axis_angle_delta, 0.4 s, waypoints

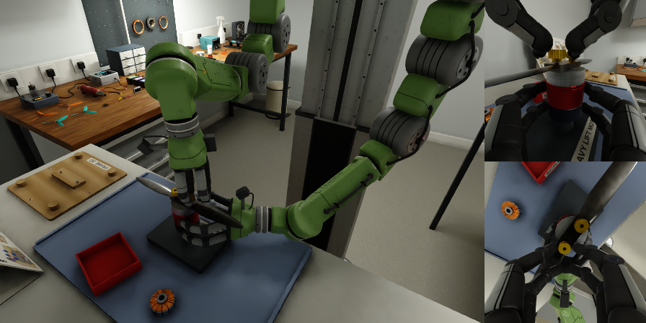R 458 -117 163, -5 7 -100, -80 -61 0, 23, tips 19 -20 146, 18 20 146, -18 12 144, -18 -12 144. L 466 -147 86, 51 -86 0, -86 -51 0, 49, tips 18 32 146, 18 -33 146, -18 -34 146, -18 33 146. Base. Camera 784 212 549, -69 -46 -56, -56 83 0

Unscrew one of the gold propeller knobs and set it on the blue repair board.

right position: 1.5 0.3 -0.1; rotation: 0.00 0.00 -1.00 51.4; gripper: 2.2; thumb: -0.1 0.0 0.0; index: 0.0 0.0 0.0; middle: 0.0 0.6 0.2; ring: 0.0 -0.7 0.2
left position: 0.0 0.1 0.0; rotation: -0.63 -0.01 -0.78 0.2; gripper: 3.4; thumb: 0.0 -3.4 -1.4; index: 0.0 4.7 -2.2; middle: 0.0 4.8 -2.2; ring: 0.0 -4.6 -2.0
base: 0.0 0.0 0.0
